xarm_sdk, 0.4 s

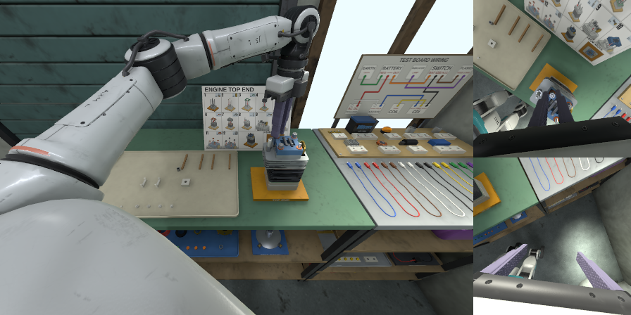R 405 -302 299, 0 0 -100, 0 -100 0, 128. L 568 177 231, 0 0 -100, 98 -19 0, 19. Base. Head 34 42. Camera 139 47 505, 62 42 -67, 56 -83 0
right.set_servo_cartesian([404.8, -302.4, 298.5, -179.9, 0.0, -0.1])
right.set_gripper_position(850)
left.set_servo_cartesian([568.1, 177.5, 231.3, -179.9, 0.2, 79.0])
left.set_gripper_position(128)
base.move(0.0, 0.0, 0.0)
head.move(34.0, 41.9)

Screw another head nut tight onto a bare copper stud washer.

right.set_servo_cartesian([404.8, -302.3, 298.6, -179.9, 0.0, -0.1])
left.set_servo_cartesian([568.1, 177.4, 231.4, -179.9, 0.2, 94.9])
left.set_gripper_position(2)
base.move(0.1, 0.1, 0.0)
